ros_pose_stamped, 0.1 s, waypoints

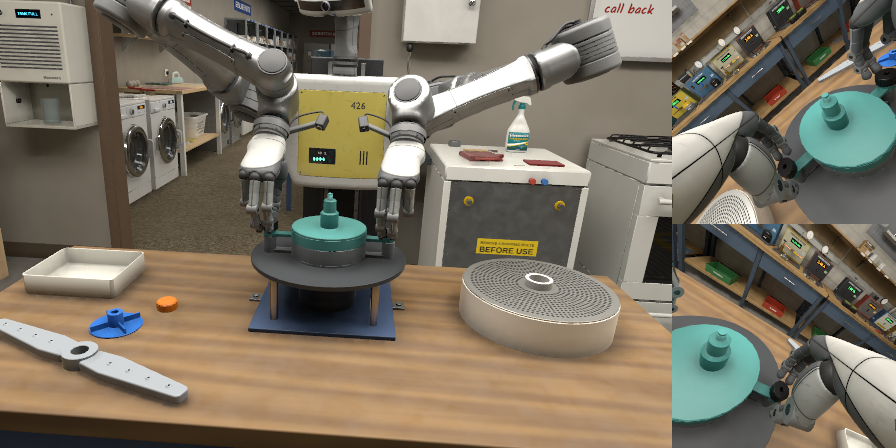R 550 -101 975, -1 2 -100, 99 -15 -1, 38, tips 14 24 134, 26 79 135, 7 78 136, -11 44 69. L 550 110 975, -1 1 -100, -99 15 1, 38, tips 14 -23 134, 26 -77 135, 6 -78 135, -11 -44 69. Base. Camera 1382 57 1245, -95 -5 -31, -6 100 4
right_pose: {position: {x: 0.5503, y: -0.1006, z: 0.9753}, orientation: {x: -0.758, y: -0.653, z: -0.002, w: 0.009}}
right_gripper: {position: 0.0380}
right_thumb: {thumb_x: 0.0142, thumb_y: 0.0241, thumb_z: 0.1339}
right_index: {index_x: 0.0257, index_y: 0.0786, index_z: 0.1351}
right_middle: {middle_x: 0.0065, middle_y: 0.0780, middle_z: 0.1358}
right_ring: {ring_x: -0.0106, ring_y: 0.0437, ring_z: 0.0689}
left_pose: {position: {x: 0.5503, y: 0.1097, z: 0.9745}, orientation: {x: 0.653, y: -0.757, z: -0.007, w: 0.001}}
left_gripper: {position: 0.0382}
left_thumb: {thumb_x: 0.0141, thumb_y: -0.0234, thumb_z: 0.1340}
left_index: {index_x: 0.0256, index_y: -0.0774, index_z: 0.1353}
left_middle: {middle_x: 0.0063, middle_y: -0.0782, middle_z: 0.1352}
left_ring: {ring_x: -0.0106, ring_y: -0.0442, ring_z: 0.0686}
base: {forward: 0.0000, left: 0.0000, turn_left: 0.000}

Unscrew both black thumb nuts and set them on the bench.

right_pose: {position: {x: 0.5506, y: -0.0992, z: 0.9750}, orientation: {x: -0.922, y: -0.386, z: 0.003, w: 0.002}}
right_gripper: {position: 0.0384}
right_thumb: {thumb_x: 0.0143, thumb_y: 0.0234, thumb_z: 0.1339}
right_index: {index_x: 0.0256, index_y: 0.0783, index_z: 0.1351}
right_middle: {middle_x: 0.0070, middle_y: 0.0776, middle_z: 0.1358}
right_ring: {ring_x: -0.0106, ring_y: 0.0436, ring_z: 0.0703}
left_pose: {position: {x: 0.5506, y: 0.1114, z: 0.9740}, orientation: {x: 0.385, y: -0.923, z: -0.004, w: 0.004}}
left_gripper: {position: 0.0390}
left_thumb: {thumb_x: 0.0146, thumb_y: -0.0235, thumb_z: 0.1340}
left_index: {index_x: 0.0256, index_y: -0.0776, index_z: 0.1353}
left_middle: {middle_x: 0.0063, middle_y: -0.0779, middle_z: 0.1352}
left_ring: {ring_x: -0.0107, ring_y: -0.0436, ring_z: 0.0714}
base: {forward: -0.0001, left: 0.0002, turn_left: 0.001}
